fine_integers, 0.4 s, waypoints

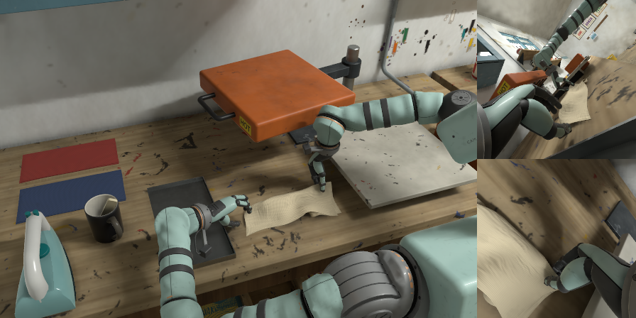R 531 61 23, -53 0 -85, 85 0 -53, 1, tips 14 29 105, 18 42 106, 3 43 106. L 485 304 33, 21 -58 -79, -27 74 -62, 30, tips 13 -18 105, 18 -61 106, 3 -61 105. Camera -271 556 832, 75 -24 -61, -32 -95 -1
53116,6081,2275,-19064,-19061,5492,126,1376,2863,10482,1793,4240,10557,346,4259,10569,48471,30378,3286,-5003,28206,-9759,3007,1293,-1819,10462,1783,-6089,10556,336,-6083,10521

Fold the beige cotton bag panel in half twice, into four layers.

53091,6123,2278,-19064,-19062,5503,0,1315,3125,10405,1767,4029,10485,351,4164,10523,48105,29314,3658,-6235,28925,-7681,4967,1292,-803,10462,1783,-7100,10556,336,-7093,10521
